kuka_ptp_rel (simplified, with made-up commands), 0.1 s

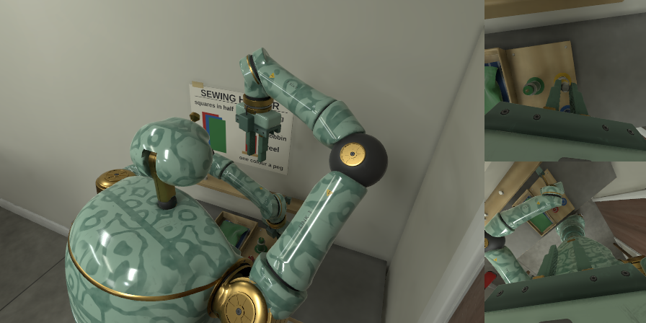R joints 146 14 -87 89 -88 130 -137, 316 -18 1354, 0 0 -100, -13 -99 0, 30. L joints 90 9 -107 92 86 -84 111, 494 -6 909, 34 -1 -94, -7 -100 -1, 17. Torso joints 358. Base. Camera -196 -446 1749, 62 58 -53, 68 -73 1

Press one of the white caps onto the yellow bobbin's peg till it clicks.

L: GRIP(9.5)
